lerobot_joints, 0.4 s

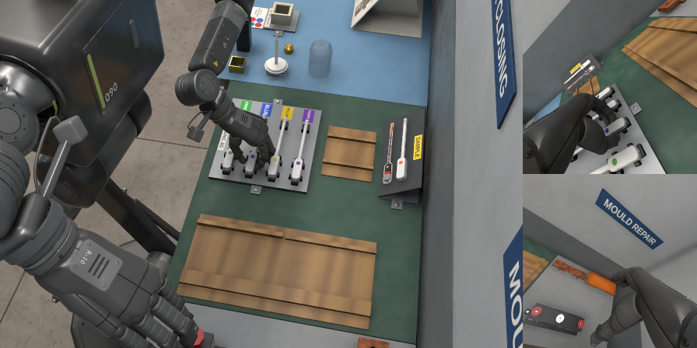R joints 41 111 -10 125 104 -73 31, 310 -383 494, 0 0 -100, 100 0 0, 96, tips 15 -12 123, 21 106 124, 4 106 125, -13 107 122, -28 104 102. L joints 21 55 -94 132 -21 -85 105, 207 192 30, 4 0 -100, -98 -17 -4, 23, tips 15 -28 125, 24 -66 126, 7 -66 126, -10 -40 66, -22 -39 59. Torso joints 381. Base. Camera 532 -590 1102, -22 56 -80, 93 36 0
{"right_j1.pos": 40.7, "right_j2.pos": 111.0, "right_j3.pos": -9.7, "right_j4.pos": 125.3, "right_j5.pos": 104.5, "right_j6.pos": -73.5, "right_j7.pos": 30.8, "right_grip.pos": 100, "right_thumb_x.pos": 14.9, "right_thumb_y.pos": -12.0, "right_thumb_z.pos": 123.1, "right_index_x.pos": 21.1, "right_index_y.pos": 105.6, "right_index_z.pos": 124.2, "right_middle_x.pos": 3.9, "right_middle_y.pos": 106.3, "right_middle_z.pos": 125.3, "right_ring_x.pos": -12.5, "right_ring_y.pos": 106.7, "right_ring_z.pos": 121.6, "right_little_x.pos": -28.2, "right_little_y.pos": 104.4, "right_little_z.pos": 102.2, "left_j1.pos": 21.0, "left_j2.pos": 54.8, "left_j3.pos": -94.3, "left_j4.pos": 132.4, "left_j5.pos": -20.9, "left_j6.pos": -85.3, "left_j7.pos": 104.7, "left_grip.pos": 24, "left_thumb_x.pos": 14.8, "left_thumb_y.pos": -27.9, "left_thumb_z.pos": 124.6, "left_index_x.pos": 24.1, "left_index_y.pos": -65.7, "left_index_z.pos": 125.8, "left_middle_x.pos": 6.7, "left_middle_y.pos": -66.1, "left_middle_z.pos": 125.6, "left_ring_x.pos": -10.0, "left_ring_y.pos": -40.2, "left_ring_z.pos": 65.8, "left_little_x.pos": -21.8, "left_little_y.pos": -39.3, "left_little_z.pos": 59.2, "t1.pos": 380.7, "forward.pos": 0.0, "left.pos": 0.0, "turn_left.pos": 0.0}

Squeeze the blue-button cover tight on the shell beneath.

{"right_j1.pos": 40.8, "right_j2.pos": 111.1, "right_j3.pos": -9.8, "right_j4.pos": 125.4, "right_j5.pos": 104.5, "right_j6.pos": -73.5, "right_j7.pos": 30.8, "right_grip.pos": 100, "right_thumb_x.pos": 14.9, "right_thumb_y.pos": -12.0, "right_thumb_z.pos": 123.1, "right_index_x.pos": 21.1, "right_index_y.pos": 105.6, "right_index_z.pos": 124.3, "right_middle_x.pos": 3.9, "right_middle_y.pos": 106.3, "right_middle_z.pos": 125.3, "right_ring_x.pos": -12.6, "right_ring_y.pos": 106.7, "right_ring_z.pos": 121.6, "right_little_x.pos": -28.2, "right_little_y.pos": 104.3, "right_little_z.pos": 102.2, "left_j1.pos": 21.0, "left_j2.pos": 54.7, "left_j3.pos": -94.2, "left_j4.pos": 131.9, "left_j5.pos": -20.9, "left_j6.pos": -85.0, "left_j7.pos": 104.7, "left_grip.pos": 2, "left_thumb_x.pos": 14.8, "left_thumb_y.pos": -30.0, "left_thumb_z.pos": 123.8, "left_index_x.pos": 24.1, "left_index_y.pos": -56.8, "left_index_z.pos": 125.9, "left_middle_x.pos": 6.8, "left_middle_y.pos": -59.9, "left_middle_z.pos": 125.6, "left_ring_x.pos": -10.1, "left_ring_y.pos": -40.1, "left_ring_z.pos": 65.7, "left_little_x.pos": -21.6, "left_little_y.pos": -39.2, "left_little_z.pos": 59.1, "t1.pos": 380.7, "forward.pos": -0.1, "left.pos": 0.0, "turn_left.pos": 0.0}
